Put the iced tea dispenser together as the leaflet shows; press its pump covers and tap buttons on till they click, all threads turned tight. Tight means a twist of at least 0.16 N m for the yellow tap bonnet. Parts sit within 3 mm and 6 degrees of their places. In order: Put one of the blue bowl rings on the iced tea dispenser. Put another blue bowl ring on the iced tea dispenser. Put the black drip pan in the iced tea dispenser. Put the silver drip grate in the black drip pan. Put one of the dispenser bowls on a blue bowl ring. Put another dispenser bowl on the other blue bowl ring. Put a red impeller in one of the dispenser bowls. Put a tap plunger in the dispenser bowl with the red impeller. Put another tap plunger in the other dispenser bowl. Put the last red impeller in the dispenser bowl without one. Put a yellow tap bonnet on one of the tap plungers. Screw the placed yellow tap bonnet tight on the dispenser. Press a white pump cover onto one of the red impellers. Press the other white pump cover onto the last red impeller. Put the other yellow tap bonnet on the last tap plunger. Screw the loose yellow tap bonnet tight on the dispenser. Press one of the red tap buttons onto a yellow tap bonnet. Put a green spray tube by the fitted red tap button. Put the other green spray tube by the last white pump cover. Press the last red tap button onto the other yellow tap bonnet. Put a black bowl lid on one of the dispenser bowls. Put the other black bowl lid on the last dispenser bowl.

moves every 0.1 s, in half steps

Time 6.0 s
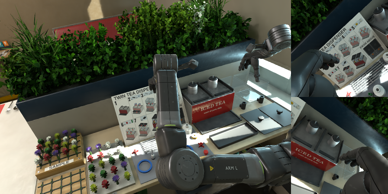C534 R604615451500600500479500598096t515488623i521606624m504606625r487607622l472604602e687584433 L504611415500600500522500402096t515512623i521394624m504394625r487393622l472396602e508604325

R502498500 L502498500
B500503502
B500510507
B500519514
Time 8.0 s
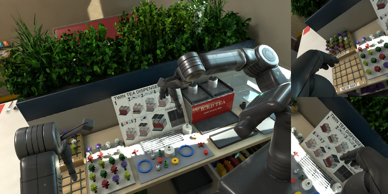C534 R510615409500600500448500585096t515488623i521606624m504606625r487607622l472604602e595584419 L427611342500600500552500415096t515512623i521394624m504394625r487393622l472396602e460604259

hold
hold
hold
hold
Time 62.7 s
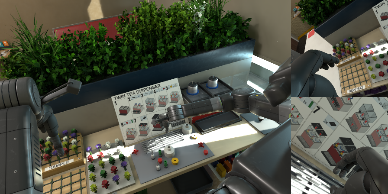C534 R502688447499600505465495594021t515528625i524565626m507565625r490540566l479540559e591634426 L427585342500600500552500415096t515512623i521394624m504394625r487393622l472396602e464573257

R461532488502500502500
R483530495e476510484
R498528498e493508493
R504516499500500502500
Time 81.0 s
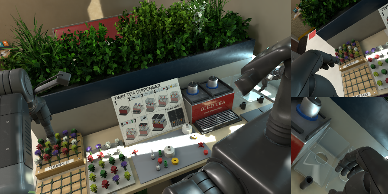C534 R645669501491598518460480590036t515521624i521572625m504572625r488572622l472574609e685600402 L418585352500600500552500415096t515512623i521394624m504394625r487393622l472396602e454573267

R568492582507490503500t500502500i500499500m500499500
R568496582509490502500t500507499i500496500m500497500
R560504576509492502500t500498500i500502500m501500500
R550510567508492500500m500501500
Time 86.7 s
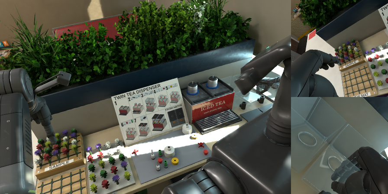C534 R663694522487596523453474584000t516537624i523551626m504550624r488548622l473550609e667628422 L418585353500600500552500415096t515512623i521394624m504394625r487393622l472396602e454573267

R503428504
R503406504
R505390505m501497499l501498499
R501382506505500503500
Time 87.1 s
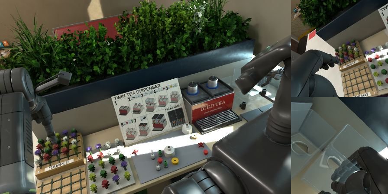C534 R664678523487596523453474584000t516537624i523551626m504550624r488548622l473549609e672620419 L419585353500600500552500415096t515512623i521394624m504394625r487393622l472396602e454573267

R491380506
R476382501502502502500
R453390491
R433402481
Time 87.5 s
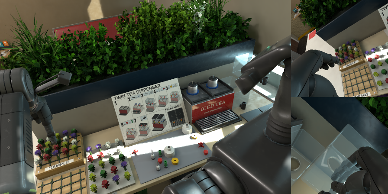C534 R660656523487596524454473584000t516537624i523551626m504549625r488547622l473549609e676612416 L419585353500600500552500415096t515512623i521394624m504394625r487393622l472396602e454573267

R417416474i497487494m500498499l501500500
R408428470
R401438467
R397448464
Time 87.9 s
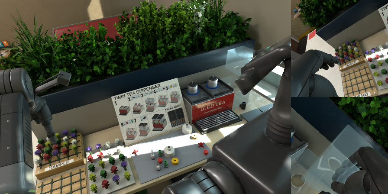C534 R643642518487596524454473584000t516537624i520551625m504549625r488547622l473549609e679607412 L419585353500600500552500415096t515512623i521394624m504394625r487393622l472396602e454573267

R392456461
R392460459502502502500
R390464459
R392470459
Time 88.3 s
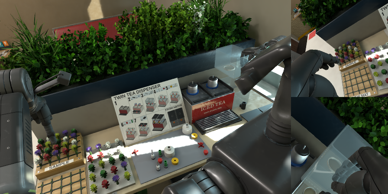C534 R621634510487596524454473585000t516537624i520551625m504549625r488547622l474549609e679607412 L418585353500600500552500415096t515512623i521394624m504394625r487393622l472396602e454573267

R391474457t501521492l499500500
R391476457
R389480457
R391484457502500502500
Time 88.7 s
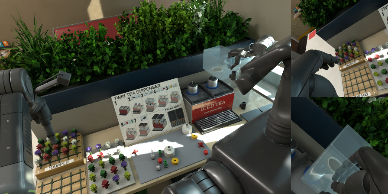C534 R602631502487596524455473585000t515537624i520551625m504549625r488547622l473549609e673611419 L418585353500600500552500415096t515512623i521394624m504394625r487393622l472396602e454573267

R391488455e452520546
R391490455
R391496455
R395500456502500502500
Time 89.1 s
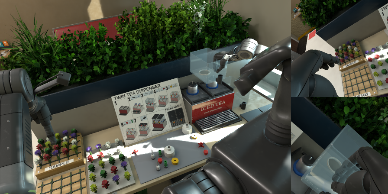C534 R578629493487596524455472585000t515537624i520550625m504549625r488547622l472549609e663616429 L418585353500600500552500415096t515512623i521394624m504394625r487393622l472396602e454573267

R406506460
R422512467502502502500m500499500l500499500
R449522478
R471530486
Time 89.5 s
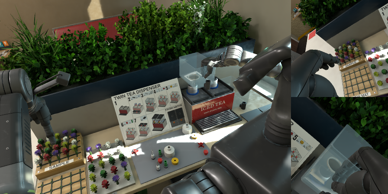C534 R561632486486596525456472585000t515537624i520550625m504550625r488547622l472549609e651620435 L418585353500600500552500415096t515512623i521394624m504394625r487393622l472396602e454573267

R489534494
R497532496
R502520500
hold
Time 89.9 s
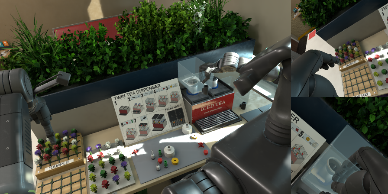C534 R560639486487596524456472585000t515537624i520550625m504550625r488547622l472549609e651623435 L418585353500600500552500415096t515512623i521394624m504394625r487393622l472396602e454573267

R502496500
hold
hold
Rt500520492l501499499
hold
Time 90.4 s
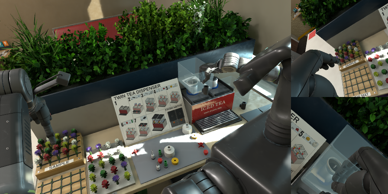C534 R560639486486596524456472585000t515537624i520550625m504550625r488547622l472549609e651623435 L418585353500600500552500415096t515512623i521394624m504394625r487393622l472396602e454573267

R504496499
hold
R504496499
hold
hold
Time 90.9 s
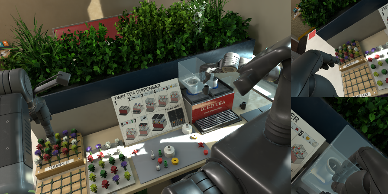C534 R560639486486596524456472585000t515537624i520550625m504550625r488547622l473549609e652623435 L418585353500600500552500415096t515512623i521394624m504394625r487393622l472396602e454573267

hold
R500504500
R500510500
R500516500
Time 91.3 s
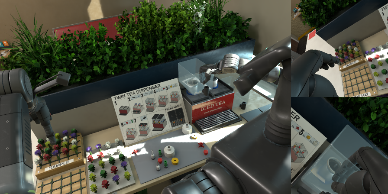C534 R560641486487596524456472585000t515537624i520550625m504550625r488547622l473549609e652623435 L418585353500600500552500415096t515512623i521394624m504394625r487393622l472396602e454573267

R502518500
R502522500
R502526498
R502530498
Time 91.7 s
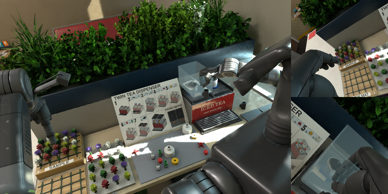C534 R560646486487596525456472585000t515537624i520550625m504550625r488547622l473549609e653625434 L418585353500600500552500415096t515512623i521394624m504394625r487393622l472396602e454573267

R500534500
R500532500e503504495
R500526500
R502520500
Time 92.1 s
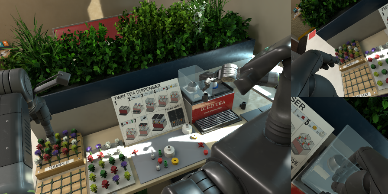C534 R560652486487596525456472585000t515537624i520550625m504550625r488547622l473549609e653626433 L418585353500600500552500415096t515512623i521394624m504394625r487393622l472396602e454573267

R502518498
R502508500i499486494
hold
hold
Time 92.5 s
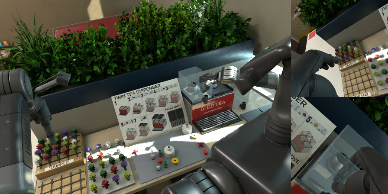C534 R560655486486596525456472585000t514537624i517550625m504550625r488547622l472549609e654627432 L418585353500600500552500415096t515512623i521394624m504394625r487393622l472396602e454573267

hold
R500498500500502500500t501510497i502492497m500499500r500498499l501500500
Rt501500500i499500500m500500501r500499500l501500500
Rt500499500i500501500m500501500r500501500l500501500
Rt500499500i499502500m500502500r500502500l499502500
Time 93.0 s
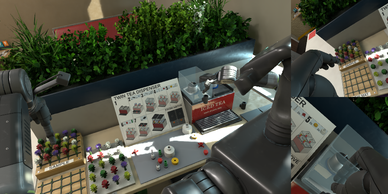C534 R560655486487596524456472586001t515534625i517551625m504550626r487548622l473549609e653627432 L418585352500600500552500415096t515512623i521394624m504394625r487393622l472396602e454573267

Rt500499499i499502499m500503499r500503500l500503500
Rt500498500i499503500m500504500r500504500l500504500
Rt500493500i500512501m500513501r500513500l500512500
Rt500492500i501512501m500513501l500515500
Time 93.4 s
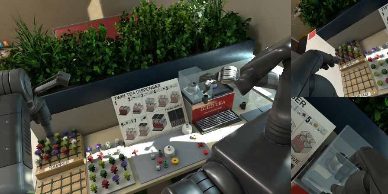C534 R560655486487596525456472585013t515530625i516559626m504559626r487557622l472558609e653627432 L418585352500600500552500415096t515512623i521394624m504394625r487393622l472396602e454573267

R502500500t500495500i503509500m500510500r501508499
Rt501500500i503504500r500507500l500507500
Ri503502500
Rt500501500i502501500
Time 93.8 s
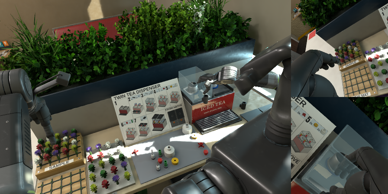C534 R560655486487596525456472585022t515528625i520565626m504565625r487565622l472567609e654627432 L418585352500600500552500415096t515512623i521394624m504394625r487393622l472396602e454573267

Rr500501500
hold
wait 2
R500480500
R500460500
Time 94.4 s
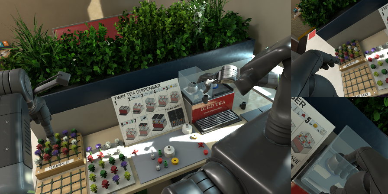C534 R560653486487596525456472586022t515528624i521565625m504566625r488566622l472568609e653627432 L418585352500600500552500415096t515512623i521394624m504394625r487393622l472396602e454573267

R500444500
R502440500t500498500i500502500m500502500r500503500l500503500
R512444500t500494500i500506500m500506500r500506500l500506500
R527450501500498500500
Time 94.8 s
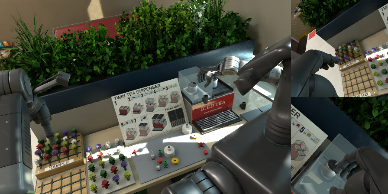C534 R561643485487596525456472585026t515526625i521567625m504568625r488568622l472570609e653624434 L418585352500600500552500415096t515512623i521394624m504394625r487393622l472396602e454573267

R552452506
R574454512
R594466522
R604484530500498500500
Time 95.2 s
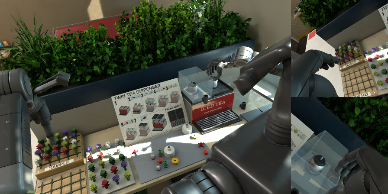C534 R577634488486596525456472585034t515522624i521571625m504571626r487572622l472573609e663618428 L418585352500600500552500415096t515512623i521394624m504394625r487393622l472396602e454573267

R607504535
R608518539
R604534540500498498500
R598542541
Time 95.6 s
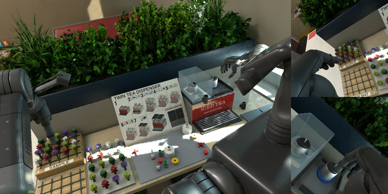C534 R598639496487596524454472584034t515522624i521571625m504571626r487572622l472573609e676610416 L418585352500600500552500415096t515512623i521394624m504394625r487393622l472396602e454573267

R592550542
R590558543
R586566540
R584570540500498500500
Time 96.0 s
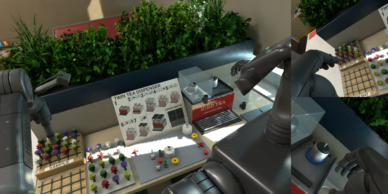C534 R616651503487596524454472584034t515522624i521571625m504571626r487572622l472573609e680606410 L418585352500600500552500415096t515512623i521394624m504394625r487393622l472396602e454573267

R575576538
R568582535
R553584528
R537578521
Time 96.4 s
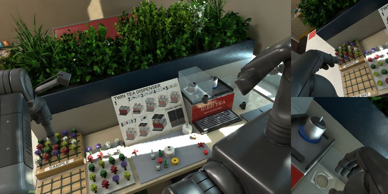C534 R628667510486596524453472584034t515522624i521571625m504571626r487572622l472573609e680607411 L418585352500600500552500415096t515512623i521394624m504394625r487393622l472396602e454573267

R519562512500498498500
R507546505
R500522500
R498508498
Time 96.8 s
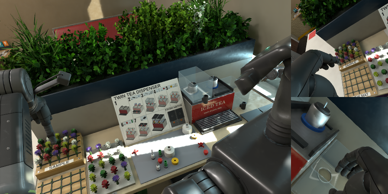C534 R630675511487596524452473584034t515522624i521571625m504571626r487572622l472573609e678611413 L418585352500600500552500415096t515512623i521394624m504394625r487393622l472396602e454573267

R498500500
hold
hold
R498512500
R498528500
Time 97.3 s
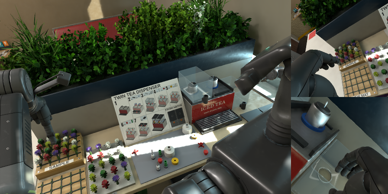C534 R630675511487596524452473584034t515522624i521571625m504571626r487572622l472573609e678611413 L418585352500600500552500415096t515512623i521394624m504394625r487393622l472396602e454573267

R498540500
R498540500
R498540500
R498542500
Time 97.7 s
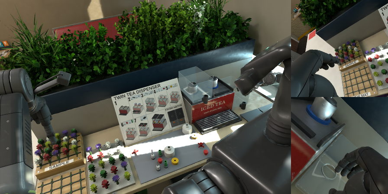C534 R630684511487596524452473584034t515522624i521571625m504571626r487572622l472573609e677614414 L418585352500600500552500415096t515512623i521394624m504394625r487393622l472396602e454573267

R500540502
R500540500
R500536500
R500530500
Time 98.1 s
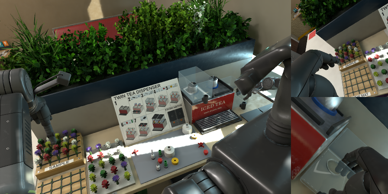C534 R630691511487596524452473584034t515522624i521571625m504571626r487572622l472573609e675618416 L418585352500600500552500415096t515512623i521394624m504394625r487393622l472396602e454573267

R498518500e495504505
hold
hold
Rt500504500i500497500m500497500r500497500l501497500
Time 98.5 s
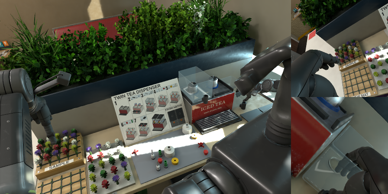C534 R630695511487596524452473584034t515522624i521571625m504571626r487572622l472573609e674619416 L418585352500600500552500415096t515512623i521394624m504394625r487393622l472396602e454573267

Rt500506500i500495500m500495500r500494500l501494500
Rt500506500i500495500m500495500
Rt500505500i500495500m500494500r500494500l500495500
Rt500505500i500495500m500494500r500494500l500495500
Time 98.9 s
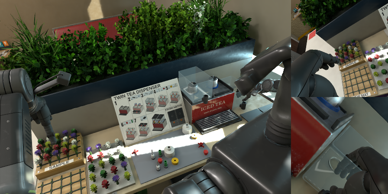C534 R630694511487596524452473584022t515529624i521566625m504566626r488565622l473567609e674619416 L418585352500600500552500415096t515512623i521394624m504394625r487393622l472396602e454573267

Rt500504500i500495500m500494500r500494500
Rt500505500i500494500m500494500r500494500l500496500
Rt500505500i500494500m500494500r500494500l500496500
Rt500505500i500494500m500494500r500494500l500496500
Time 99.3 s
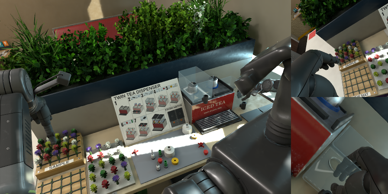C534 R630694511487596524452473584009t515534625i521559626m504558626r487558622l473562609e674619416 L418585352500600500552500415096t515512623i521394624m504394625r487393622l472396602e454573267

Rt500505500i500494500m500494500r500494500l500496500
Rt500505500i500494500m500494500r500495499l500496500
Rt500505500i500499500l500496500
Rt501508497i500495498m500499499r500496500l500492500
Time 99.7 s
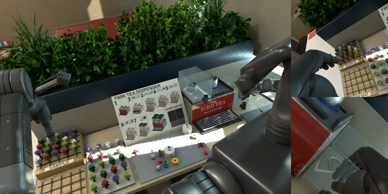C534 R630694511487596524452473584001t515537625i521554626m504552626r487552622l472558609e674619416 L418585352500600500552500415096t515512623i521394624m504394625r487393622l472396602e454573267

Rt502516493i499492496m500498497
Rt502522490i499488495m500495496
Rt502520491r501496498
Rt502520492r501495498l500499500
Rm501495498l501499500
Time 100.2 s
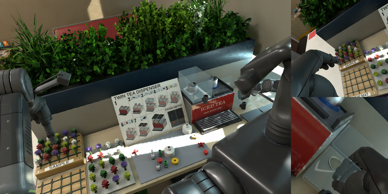C534 R630695511487596523452473584000t515540624i521554625m503552625r487549622l472551609e674619417 L418585352500600500552500415096t515512623i521394624m504394625r487393622l472396602e454573267

Rr501496498
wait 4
R496496501
hold
hold
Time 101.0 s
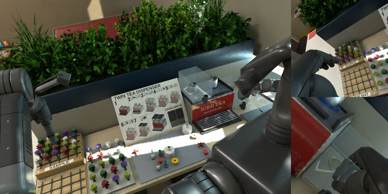C534 R630695511487596523452473584000t516540624i521554625m504551625r488549622l473550609e674619417 L418585352500600500552500415096t515512623i521394624m504394625r487393622l472396602e454573267

hold
R500478500
R500456500
R505432503
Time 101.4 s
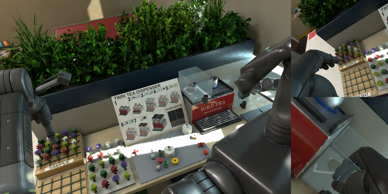C534 R630691511487596523452474584000t516539624i521553625m504551625r488549622l473550609e675617416 L418585353500600500552500415096t515512623i521394624m504394625r487393622l472396602e454573267

R509416506502500502500
R516398509m500497499
R516386509
R510378508
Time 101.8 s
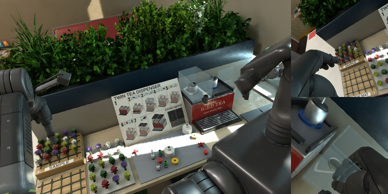C534 R633673513487596523452473584000t516539624i521553625m504551625r488549622l473550609e678611413 L419585353500600500552500415096t515512623i521394624m504394625r487393622l472396602e454573267

R501378504
R487378498
R472382491
R454390483
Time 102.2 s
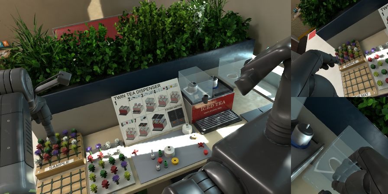C534 R632653513487596523452473584000t516539624i521553625m504551625r488549622l473550609e680607410 L419585353500600500552500415096t515512623i521394624m504394625r487393622l472396602e454573267

R436400474
R420418467
R409434463
R400456459
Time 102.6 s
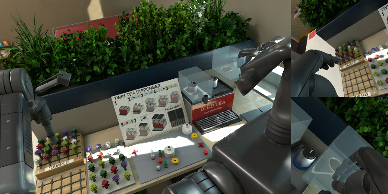C534 R617633506487596523452473584000t516539624i521553625m504551625r488549622l473550609e679607412 L418585352500600500552500415096t515512623i521394624m504394625r487393622l472396602e454573267

R398472458
R408490459
R426504468t500520491
R451518477
